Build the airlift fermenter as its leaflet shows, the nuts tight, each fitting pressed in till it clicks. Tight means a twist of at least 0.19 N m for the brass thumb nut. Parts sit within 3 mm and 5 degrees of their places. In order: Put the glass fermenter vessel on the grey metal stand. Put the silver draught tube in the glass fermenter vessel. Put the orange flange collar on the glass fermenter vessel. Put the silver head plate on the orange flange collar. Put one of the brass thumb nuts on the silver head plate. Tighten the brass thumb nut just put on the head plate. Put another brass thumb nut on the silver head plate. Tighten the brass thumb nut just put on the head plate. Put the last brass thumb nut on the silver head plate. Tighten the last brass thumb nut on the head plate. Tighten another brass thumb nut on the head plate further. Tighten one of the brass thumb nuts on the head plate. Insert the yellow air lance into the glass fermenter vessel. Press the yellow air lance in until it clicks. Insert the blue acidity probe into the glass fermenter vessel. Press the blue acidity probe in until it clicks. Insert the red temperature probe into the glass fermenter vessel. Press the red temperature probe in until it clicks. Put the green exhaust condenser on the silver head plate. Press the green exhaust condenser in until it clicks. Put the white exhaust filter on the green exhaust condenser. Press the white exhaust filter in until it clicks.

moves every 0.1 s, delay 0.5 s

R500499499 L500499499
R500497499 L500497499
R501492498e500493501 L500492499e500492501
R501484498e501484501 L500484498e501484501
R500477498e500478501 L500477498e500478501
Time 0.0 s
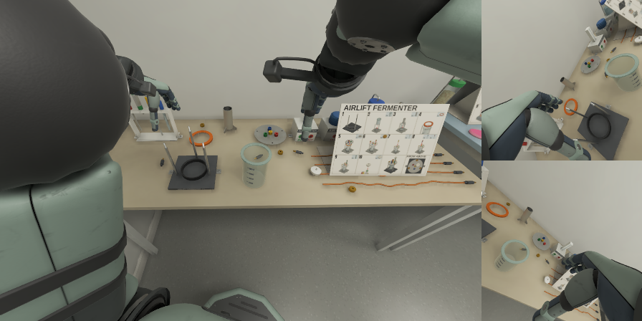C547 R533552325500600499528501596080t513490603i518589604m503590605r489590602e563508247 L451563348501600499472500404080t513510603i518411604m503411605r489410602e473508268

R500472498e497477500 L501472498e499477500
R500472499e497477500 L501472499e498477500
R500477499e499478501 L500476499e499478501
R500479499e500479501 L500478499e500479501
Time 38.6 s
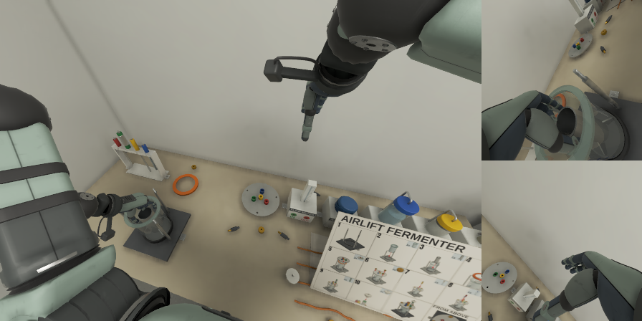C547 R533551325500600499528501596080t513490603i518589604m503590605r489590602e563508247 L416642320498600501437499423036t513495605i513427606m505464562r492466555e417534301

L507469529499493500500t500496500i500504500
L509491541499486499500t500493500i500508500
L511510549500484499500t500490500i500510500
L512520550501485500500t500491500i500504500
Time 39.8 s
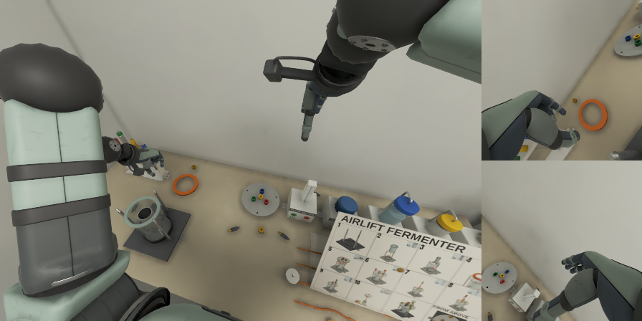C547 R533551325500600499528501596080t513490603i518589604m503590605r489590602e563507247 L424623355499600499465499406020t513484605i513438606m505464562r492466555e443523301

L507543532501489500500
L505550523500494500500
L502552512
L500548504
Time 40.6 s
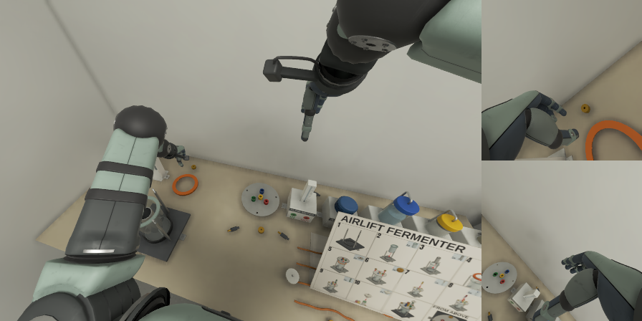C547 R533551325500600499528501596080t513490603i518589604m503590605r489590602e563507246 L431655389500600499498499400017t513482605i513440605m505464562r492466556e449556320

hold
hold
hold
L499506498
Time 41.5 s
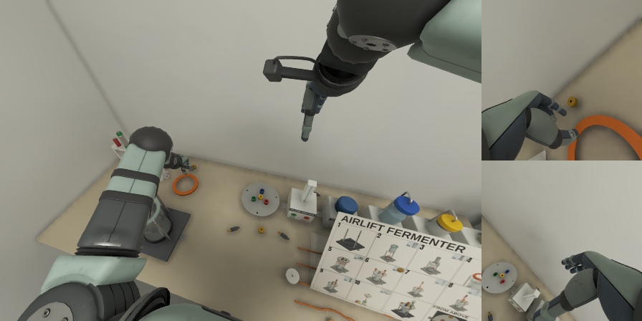C547 R533551325500600499528501596080t513490603i518589604m503590605r489590602e563507247 L431667389500600500498500400017t513482605i513440605m505464562r492466556e448566322

L500506498
hold
Li499499500
Lt499497500i499502500
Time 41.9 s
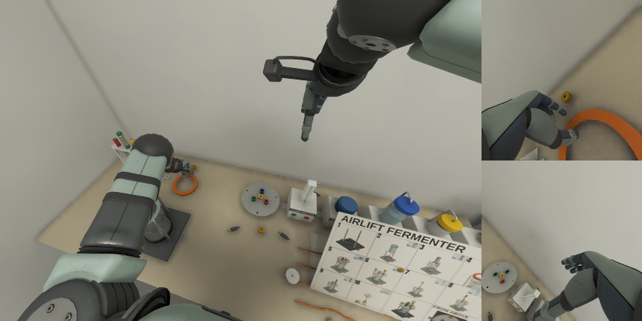C547 R533551325500600499528501596080t513490603i518589604m503590605r489590602e563507247 L431674389500600500498500400017t513482605i513440605m505464562r492466556e447572323

Lt500494500i500505500
Li500505500
L500502498t500493500i500506500
Lt500493500i500506500
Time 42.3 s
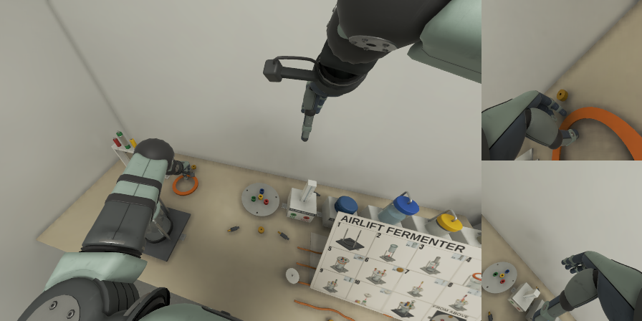C547 R533551325500600499528501596080t513490603i518589604m503590605r489590602e563507247 L430677389500600500498500400017t513482605i513440605m505464562r492466556e446575323

Li500506500
Lt500492499i501506500
Lt500492499i501506500
Lt500496499i500503499
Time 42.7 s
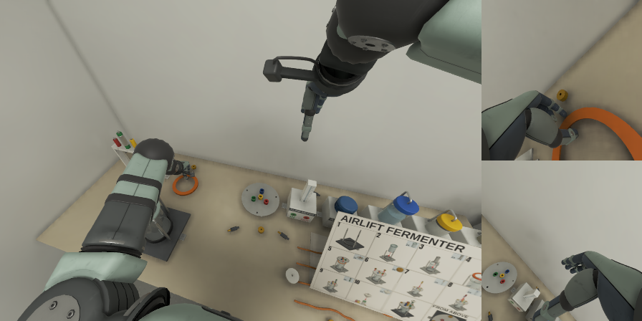C547 R533551325500600499528501596080t513490603i518589604m503590605r489590602e563508247 L430676389500600500498500400013t513479605i513444606m505464562r492466556e446575323

Lt501486495i502512495m500500499r500500498
Lt502476491i504521490m500500497
Lt504470486i506527486r500500497
L500500499m500500497
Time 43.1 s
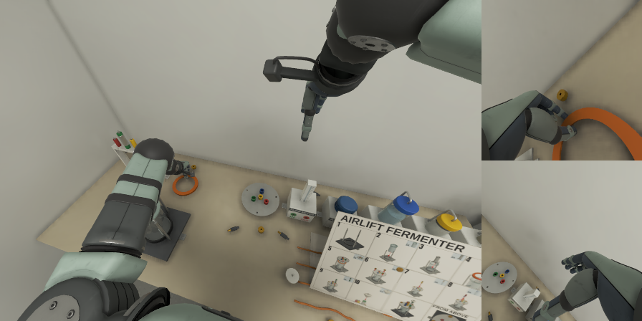C547 R533551325500600499528501596080t513490603i518589604m503590605r489590602e563508247 L431676389500600500498500400006t513476605i513449606m505464562r492466556e446575323

L500492499m500500497r500500498
L500483499t504471487r500500498
L501480499m500500497r500500498
L501483498
L501490498m500500498r500500498
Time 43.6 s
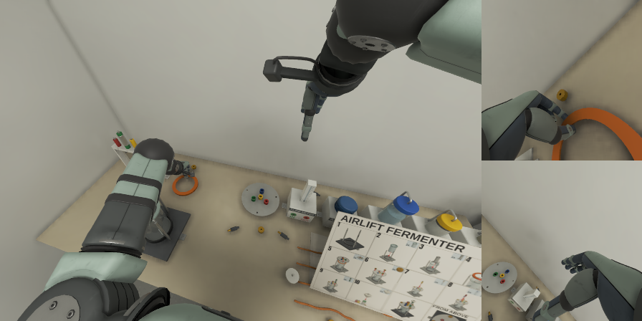C547 R533551325500600499528501596080t513490603i518589604m503590605r489590602e563508247 L431676389500600500498500400003t512474605i513452605m505463560r492466554e446575323

Lm500500498r500500498
L500499499
Lm500499498r500499498
hold
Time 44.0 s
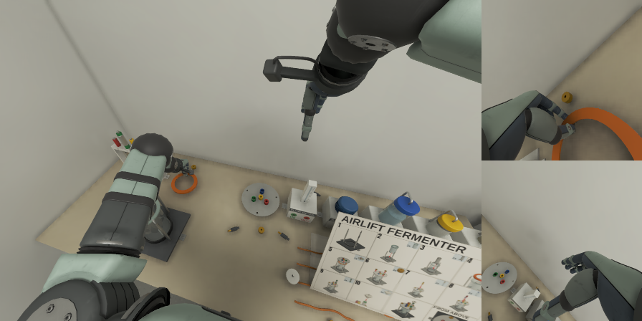C547 R533551325500600499528501596080t513490603i518589604m503590605r489590602e563507246 L431672388500600500498500400003t513473605i513451605m505463557r492466551e447570322

hold
L501484498
L501468499r500499499e507477497
L501453499
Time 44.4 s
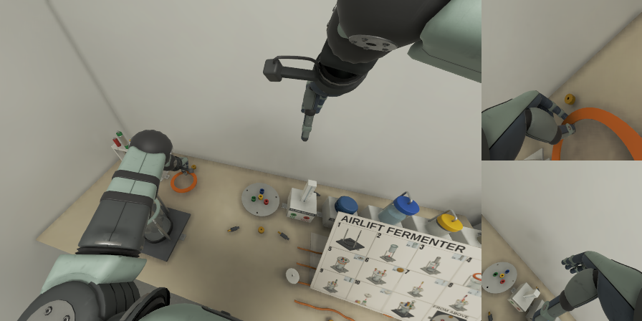C547 R533551325500600499528501596080t513490603i518589604m503590605r489590602e563507247 L430670389500600500498500400003t513473605i513451605m505463554r492466549e447569322

L501447498
L500443498
L500442498
L499443496
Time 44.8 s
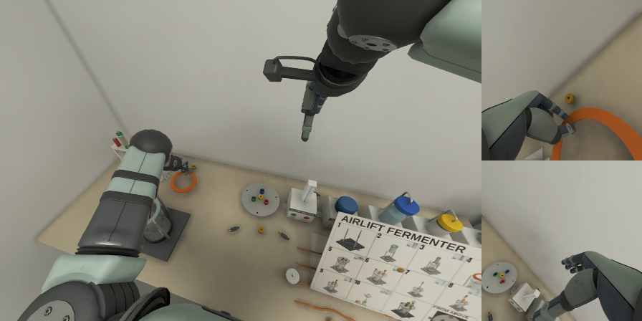C547 R533551325500600499528501596080t513490603i518589604m503590605r489590602e563507246 L430668388500600500498500400003t513473605i513451605m505462553r492465548e447567322

L498445491
L494451479500498500500
L491458467500495500500
L487472456499493500500
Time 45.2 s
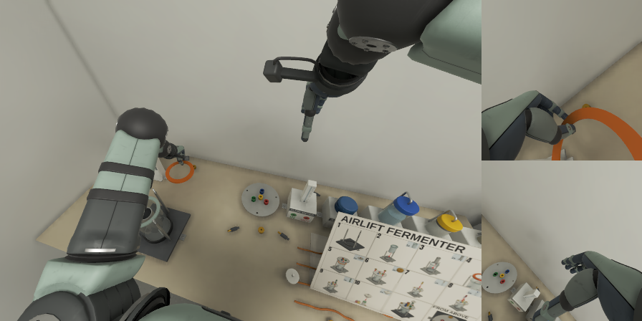C547 R533552325500600499528501596080t513490603i518589604m503590605r489590602e563507247 L430648388500600500498500400003t513473605i513451605m505462553r492464547e450551319

L485484449499493499500
L483492446499493499500e503480480
L482495446499493500500
L483496446499493500500
